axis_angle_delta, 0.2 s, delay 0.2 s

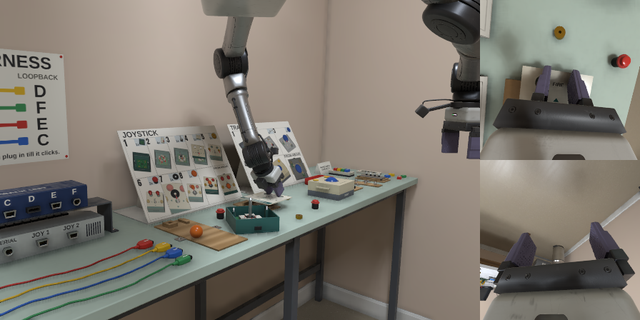R 537 88 247, 0 0 -100, 0 100 0, 94. L 144 506 53, 43 45 -78, 73 -69 1, 31. Base. Camera -45 -825 362, 5 99 -15, 100 -5 1

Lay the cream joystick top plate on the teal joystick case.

right position: 0.0 -0.1 0.0
left position: -2.1 -4.3 2.4; rotation: 0.00 0.00 1.00 42.2; gripper: 2.4
base: 0.0 0.0 0.0
